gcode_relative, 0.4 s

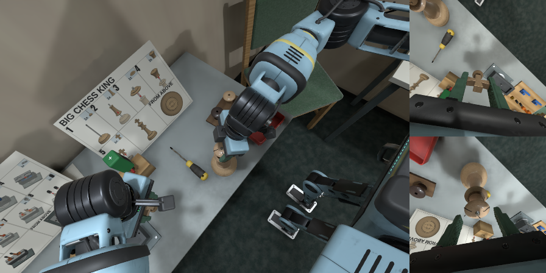R 436 166 205, 22 26 -94, -76 65 0, 64. L 459 408 279, 0 1 -100, -45 89 1, 39. Base. Camera 297 295 762, 33 -21 -92, -75 -65 -12

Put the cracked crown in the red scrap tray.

T1 G91 G1 X0.5 Y0.6 Z-22.7
T2 G91 G1 X0.0 Y0.0 Z0.0 A0.0 B0.0 C0.0 S23.8
